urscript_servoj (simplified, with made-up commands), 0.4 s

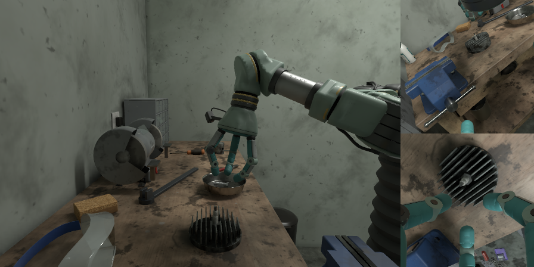R joints 84 -23 66 106 54 133 -102, 516 -365 1031, 23 -7 -97, -88 40 -24, 40, tips 0 -28 146, 24 14 147, -24 14 146. L joints 21 25 -6 137 -121 80 -124, 409 50 1074, 32 -94 -12, -94 -33 12, 142, tips 0 82 147, 71 -41 147, -71 -41 147. Torso joints 361. Camera 909 -22 1209, -66 -73 -17, -75 67 1
right: servoj([1.4598, -0.4063, 1.1557, 1.8421, 0.9497, 2.3203, -1.7723])
right: rq_move(184)
right: set_thumb([0.000, -0.028, 0.146])
right: set_index([0.024, 0.014, 0.147])
right: set_middle([-0.024, 0.014, 0.146])
left: servoj([0.3590, 0.4302, -0.0975, 2.3835, -2.1035, 1.4023, -2.1631])
left: rq_move(0)
left: set_thumb([0.000, 0.082, 0.147])
left: set_index([0.071, -0.041, 0.147])
left: set_middle([-0.071, -0.041, 0.147])
set_torso([0.361])

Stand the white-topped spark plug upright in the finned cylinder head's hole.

right: servoj([1.4125, -0.4118, 1.0769, 1.9241, 0.9488, 2.4140, -1.8667])
right: rq_move(183)
right: set_thumb([0.000, -0.027, 0.146])
left: servoj([0.3549, 0.4300, -0.0979, 2.3817, -2.1027, 1.4003, -2.1679])
set_torso([0.363])
